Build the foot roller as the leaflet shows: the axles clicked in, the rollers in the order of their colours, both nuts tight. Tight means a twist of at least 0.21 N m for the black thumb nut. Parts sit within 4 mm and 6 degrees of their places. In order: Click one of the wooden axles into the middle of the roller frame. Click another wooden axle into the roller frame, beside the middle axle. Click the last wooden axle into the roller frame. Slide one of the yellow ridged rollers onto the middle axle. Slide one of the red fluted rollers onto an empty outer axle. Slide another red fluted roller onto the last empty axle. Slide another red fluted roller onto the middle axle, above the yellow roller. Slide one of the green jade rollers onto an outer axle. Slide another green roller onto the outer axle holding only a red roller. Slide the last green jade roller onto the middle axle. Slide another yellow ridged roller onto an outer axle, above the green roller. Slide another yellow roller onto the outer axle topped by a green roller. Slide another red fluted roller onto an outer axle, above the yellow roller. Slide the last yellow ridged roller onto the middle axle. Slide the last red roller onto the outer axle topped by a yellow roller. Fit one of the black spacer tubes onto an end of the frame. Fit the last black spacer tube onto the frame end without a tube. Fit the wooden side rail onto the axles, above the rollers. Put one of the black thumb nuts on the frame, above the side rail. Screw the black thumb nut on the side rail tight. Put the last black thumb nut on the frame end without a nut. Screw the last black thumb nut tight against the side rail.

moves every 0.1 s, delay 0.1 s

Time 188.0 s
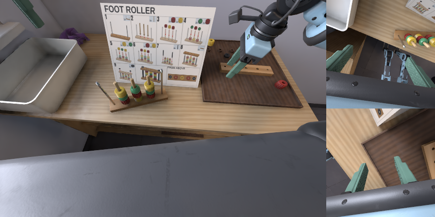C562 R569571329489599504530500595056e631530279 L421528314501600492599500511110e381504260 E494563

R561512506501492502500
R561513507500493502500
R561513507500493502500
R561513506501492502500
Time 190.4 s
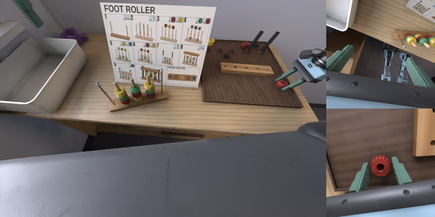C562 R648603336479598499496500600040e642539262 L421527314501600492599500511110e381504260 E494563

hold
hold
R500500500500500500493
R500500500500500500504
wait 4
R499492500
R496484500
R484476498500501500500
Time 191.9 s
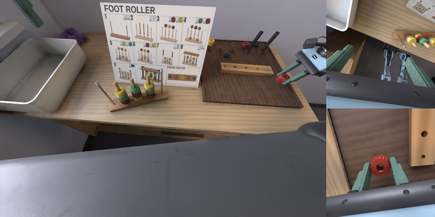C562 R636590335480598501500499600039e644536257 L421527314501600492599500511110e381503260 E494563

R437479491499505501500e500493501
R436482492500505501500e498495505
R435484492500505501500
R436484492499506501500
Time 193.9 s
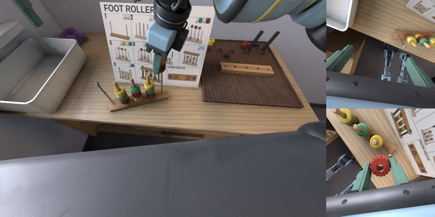C562 R496557318481598508540500592039e582517305 L421527314501600492599500511110e381503260 E494563

R437498493500506501500
R443504494501505501500
R452511495501504500500
R470515497
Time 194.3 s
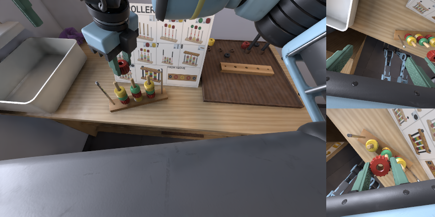C562 R469556314482598510548500588039e556514305 L421527314501600492599500511110e381503260 E494563

R486515499500501501500
R497509501
hold
R501501500
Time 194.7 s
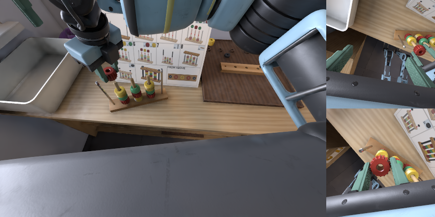C562 R461562313482598510550500587039e548517303 L421527314501600492599500511110e381503260 E494563

hold
R500500500
hold
R500503500
R500509499
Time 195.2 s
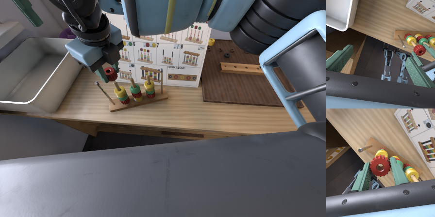C562 R461562313482598510550500587039e548517304 L421527314501600492599500511110e381503260 E494563

R501513498
R501513499
R500519500
R500529500
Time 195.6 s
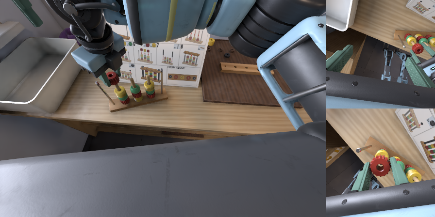C562 R461567313482598510550500587039e548519304 L421527314501600492599500511110e381503260 E494563

R500530500
R500520500
R500508500
hold
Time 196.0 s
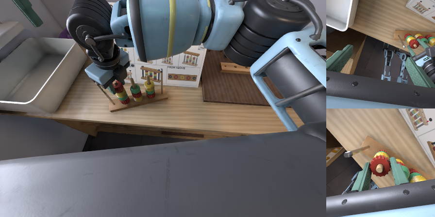C562 R461577313482598510550500587039e548525305 L421527314501600492599500511110e381503260 E494563

hold
hold
R500500500500500500510
R500500500500500500507
hold
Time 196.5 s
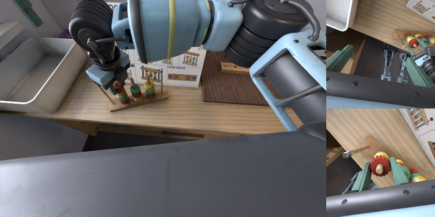C562 R461578313482598511550500587042e549525305 L421527314501600492599500511110e381503260 E494563

hold
R500493500
R500481500
R500471500
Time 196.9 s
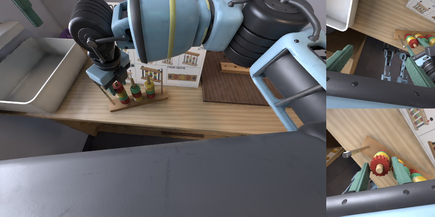C562 R461577313482598510550500587046e549525305 L421527314501600492599500511110e381503260 E494563

R500466500
R500472500
R500486500
hold
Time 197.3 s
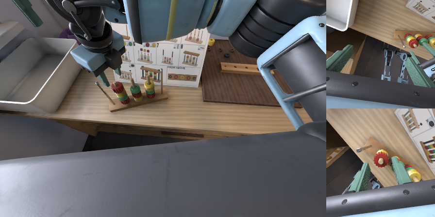C562 R461564313482598511550500587046e548518304 L421527314501600492599500511110e381503260 E494563

hold
hold
B501497502
B503491506
B505485511
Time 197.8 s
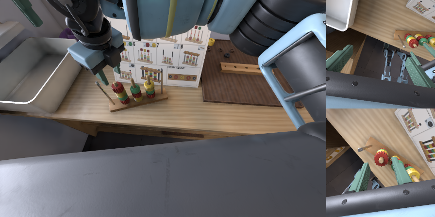C562 R461563313482598510550500587046e548518304 L421527314501600492599500511110e382503260 E494563

B508480515
B510476519
B511472522
B512468524
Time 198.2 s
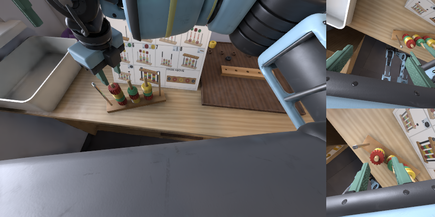C562 R461563313482598510550500587046e548518304 L421527314501600492599500511110e381503260 E494563

B514466525
B515465527
B515465527
B514465526
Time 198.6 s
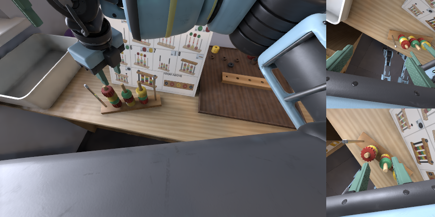C562 R461563313482598510550500587046e548518304 L421527314501600492599500511110e381503260 E494563

B513467525
B512470523
B510474520
B508478517
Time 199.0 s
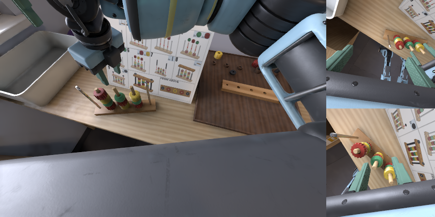C562 R461563313482598510550500587046e548518304 L421527314501600492599500511110e381503260 E494563

B507483513
B505489509
B502495504
hold
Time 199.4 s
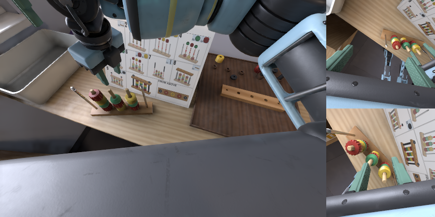C562 R461563313482598510550500587046e548518304 L421527314501600492599500511110e381503260 E494563

hold
hold
hold
hold
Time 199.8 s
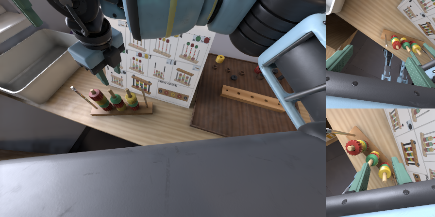C562 R461563313482598510550500587046e548518304 L421527314501600492599500511110e381503260 E494563

hold
R502496499
R507493497
R521494492500502501500
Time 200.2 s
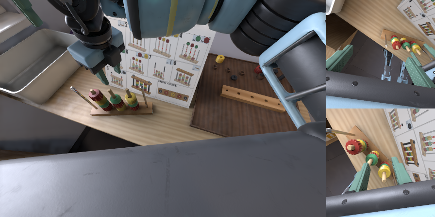C562 R462562312482598510550500587046e549518304 L421527314501600492599500511110e381503260 E494563

R536498487501503501500
R550502484501505501500
R559504482501505501500
R564506484500506501500
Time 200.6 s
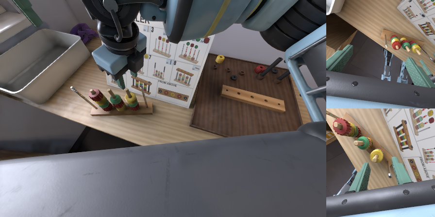C562 R479562307480597513554500584046e563517306 L421527314501600492599500511110e381503260 E494563

R566508487500506502510
R566509491501506502500e568507486
R567510495501507501500e569507479
R566510501501508501500e568510473
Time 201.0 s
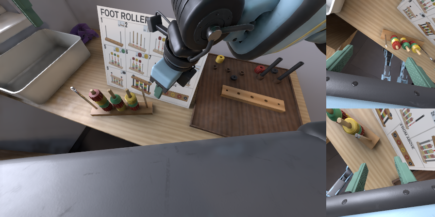C562 R507565302478596517562500579056e592520303 L421527314501600492599500511110e381504260 E494563

R565511507501507501500e566515465
R564512514501507502500e562516458
R560513520502508502500e554513455
R557513528502508502500
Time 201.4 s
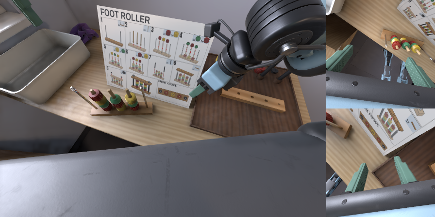C562 R535570307478595521570501571056e621525288 L421527314501600492599500511110e381503260 E494563

R554513535502508502500
R550513542502508501500
R546513547502508501500
R540513552503508502500
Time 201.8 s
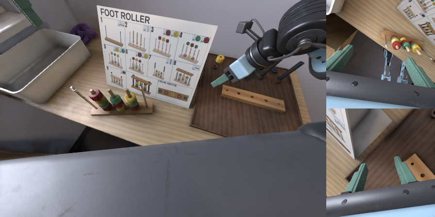C562 R558576323478594527578501562056e637531271 L421527314501600492599500511110e381503260 E494563

R536513556503507501500e500503500
R532513559503507501500
R527513561503507501500
R523514563502507501500
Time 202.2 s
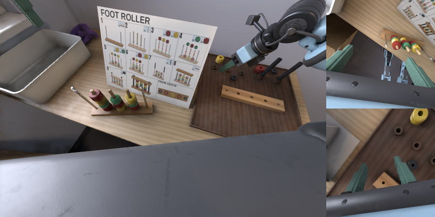C562 R574582347479592532584500554056e637534271 L421527314501600492599500511110e381503260 E494563

R519513563502506501500
R516513561503505501500e474506530
R512514554503505501500e474504527
R507512540
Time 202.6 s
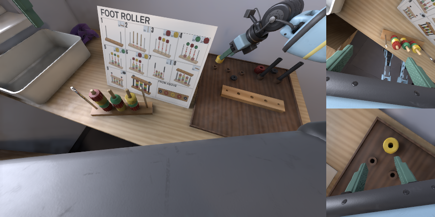C562 R583588373481591536588501547056e628537282 L421527314501600492599500511110e381503260 E494563

R503509525501502500500
R500504511
R498501503
R498500501501500500500
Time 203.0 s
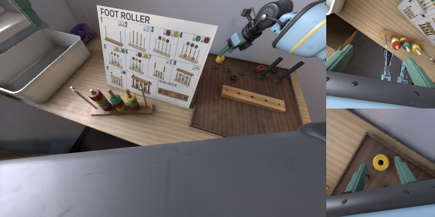C562 R585591381481591537590500544056e621538288 L421527314501600492599500511110e381503260 E494563

hold
R499501500
R499507500
R498516501
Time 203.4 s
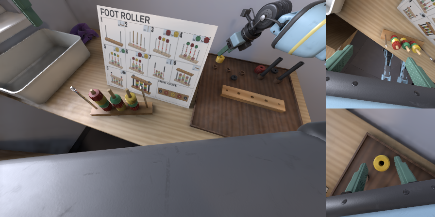C562 R584592382481591538590500544056e621538288 L421527314501600492599500511110e381503260 E494563

R498522501
R499523501
R500516501
R500509500500500500477
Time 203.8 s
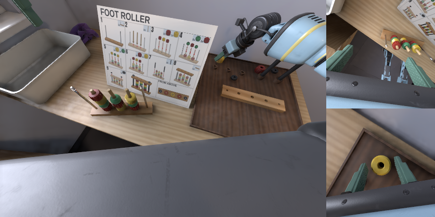C562 R584601382481591538590500544056e620542289 L421527314501600492599500511110e381503260 E494563

hold
R500501500
hold
hold
R500500500500500500494
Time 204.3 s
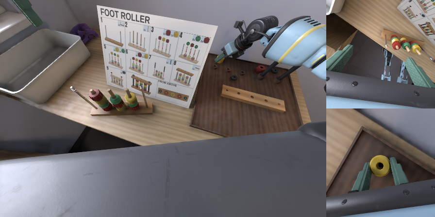C562 R584602382481591538590500544039e619543289 L421527314501600492599500511110e381503260 E494563

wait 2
R500489500
R500476500
R500463500
R500456499
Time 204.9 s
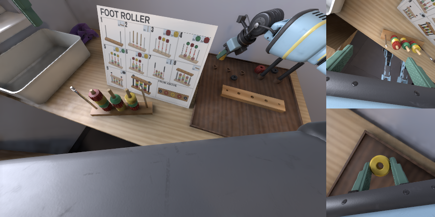C562 R584595382481591538590500544039e620541289 L421527314501600492599500511110e381503260 E494563

R500446500
R500439500
R500435500e495471504
R499436499e494469503
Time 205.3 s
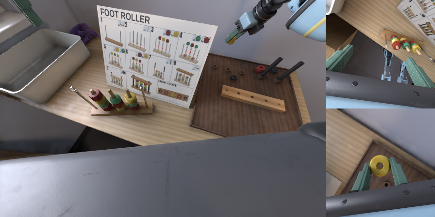C562 R584571382481591538590500544039e620532289 L421527314501600492599500511110e381503260 E494563

R497441498e492473503
R492448494
R478456487500499500500
R465465478500498499500
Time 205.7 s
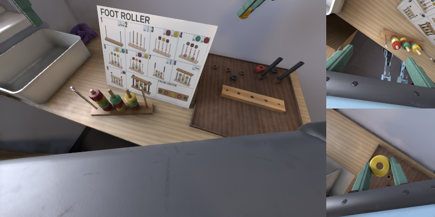C562 R581546380481591538590501544039e617521290 L421527314501600492599500511110e381503260 E494563

R454473471500497499500
R448481467500497500500
R446489466499497500500
R444494465499497500500
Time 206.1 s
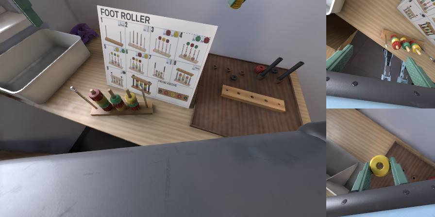C562 R561536368480591538588499548039e616515290 L421527314501600492599500511110e381503260 E494563

R443497464499497501500e487490506
R444499465499497501500
R444500465500497500500
R445500465500497500500
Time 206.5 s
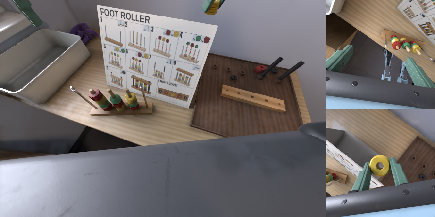C562 R536534352478591536586500551039e610511293 L421527314501600492599500511110e381503260 E494563

R445500465499497500500
R444500465499496500500
R444500465500496500500
R444501465500497500500e459486509
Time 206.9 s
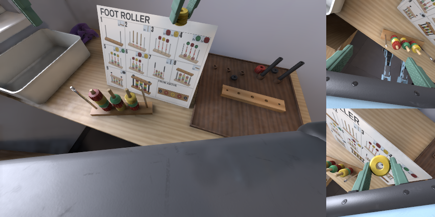C562 R511534337477591535583500555039e598507298 L421527314501600492599500511110e381503260 E494563

R444501466500497500500e456486507
R444502466500497501500e454488505
R445504466500497501500
R445507466500497500500
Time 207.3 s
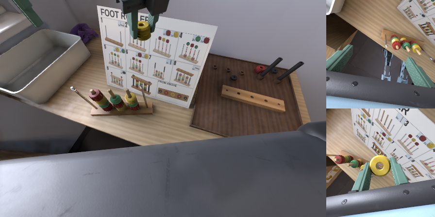C562 R487535322475591534581500559039e579502301 L421527314501600492599500511110e381503260 E494563

R445512466500497500500
R449517468500497500500
R460524475
R473530483500498501500
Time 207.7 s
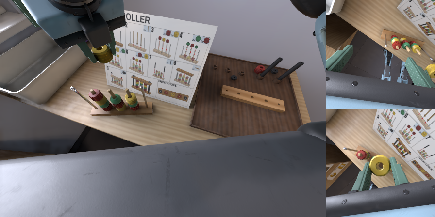C562 R464541307475591533578499562039e556501300 L421527314501600492599500511110e381503260 E494563

R487537492
R496542497
R500534499
R500523500
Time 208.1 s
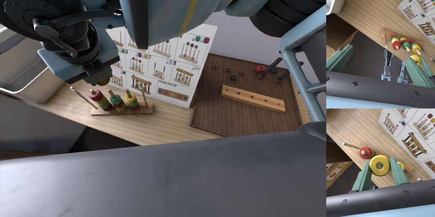C562 R459557304473591533577500563039e549508302 L421527314501600492599500511110e381503260 E494563

R500511500
hold
R501500500
hold
R500501500
R498503501
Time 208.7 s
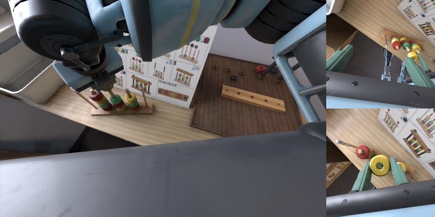C562 R459561304473591533577500563039e549511303 L421527314501600492599500511110e381503260 E494563

R497505502499500500500e497499499
R497506502e497499499
R497507501e497503500
R498510501
